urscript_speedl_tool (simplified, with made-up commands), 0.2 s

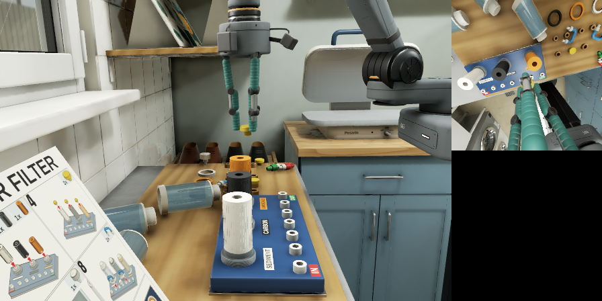R 41 132 761, 1 100 -1, -40 1 92, 30. Base. Camera 1207, -1 24 97, 100 3 0

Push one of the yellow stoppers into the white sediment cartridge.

speedl(in_tool([0.134, -0.235, 0.010, 0.04, 0.01, 1.30]), a=5)
rq_move(220)
set_base([0.000, 0.000, 0.00])
